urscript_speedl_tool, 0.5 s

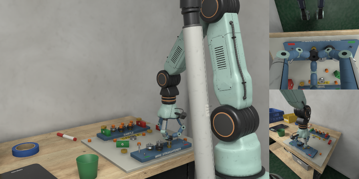R 134 435 1175, 0 100 -1, -100 0 -5, 25, tips 0 -21 132, 18 9 132, -18 9 132. Base. Camera 509, 0 19 98, 100 2 0

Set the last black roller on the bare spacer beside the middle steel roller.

speedl(in_tool([-0.001, -0.002, 0.019, 0.00, 0.00, 0.00]), a=5)
rq_move(237)
set_thumb([0.000, 0.000, 0.000])
set_index([0.000, 0.000, 0.000])
set_middle([0.000, 0.000, 0.000])
set_base([0.000, 0.000, 0.000])
